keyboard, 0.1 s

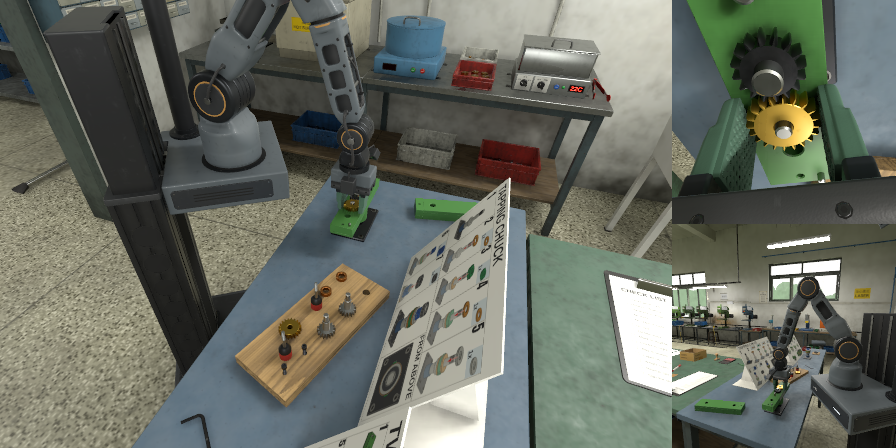R 47 557 770, 0 100 -1, 93 0 -36, 43. Base. Camera 645, 1 63 78, 100 -1 0

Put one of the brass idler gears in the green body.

> a1 s1 x10
